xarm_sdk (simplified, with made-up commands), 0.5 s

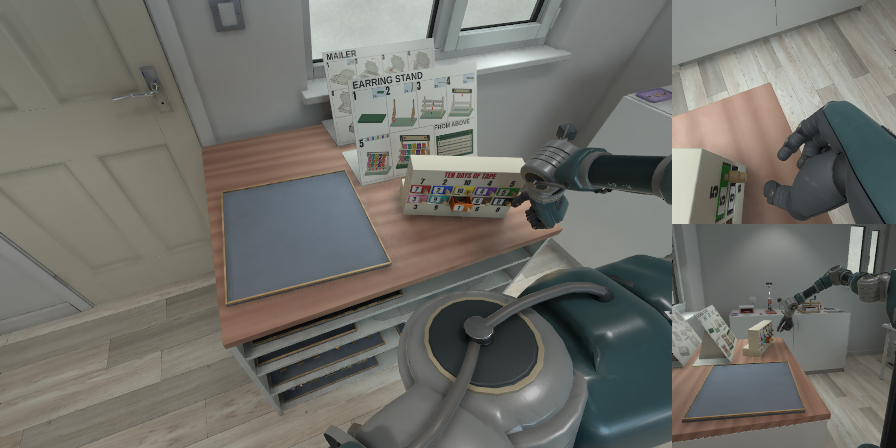R 81 -752 916, 45 -36 -82, -88 -31 -35, 13, tips 15 27 124, 15 66 125, 6 44 74, -10 40 66, -22 39 60. Base. Head -50 48. Camera 100 -67 1426, 43 -51 -74, -77 -64 0
arm.set_servo_cartesian([80.8, -751.7, 915.6, -156.8, -27.2, -81.8])
arm.set_gripper_position(111)
arm.move_thumb(15.3, 27.3, 124.4)
arm.move_index(15.2, 66.1, 125.1)
arm.move_middle(6.3, 43.5, 74.3)
arm.move_ring(-10.0, 40.0, 66.0)
arm.move_little(-21.7, 39.2, 59.5)
base.move(0.0, 0.0, 0.0)
head.move(-50.0, 47.7)

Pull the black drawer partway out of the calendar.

arm.set_servo_cartesian([96.5, -763.5, 899.2, -174.1, -37.2, -60.1])
arm.set_gripper_position(114)
arm.move_thumb(15.5, 27.1, 124.4)
arm.move_index(15.0, 66.2, 125.2)
arm.move_middle(6.3, 43.4, 74.1)
arm.move_ring(-10.0, 40.0, 66.1)
arm.move_little(-21.4, 39.2, 59.6)
base.move(0.1, -0.1, 0.0)
